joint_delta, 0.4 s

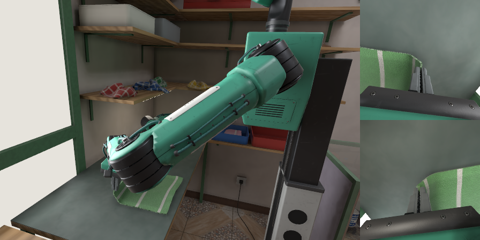R joints 38 14 -58 80 36 -82 -38, 604 -34 870, 15 9 -98, -99 4 -15, 3. L joints 51 41 -79 89 56 -65 -33, 594 216 871, 15 -9 -98, 98 10 14, 2. Torso joints 824. Base. Camera 142 830 1387, 28 -92 -28, -95 -30 5

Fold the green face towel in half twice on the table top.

R444567468708360486614501 L456579498699297500665501 B500500500
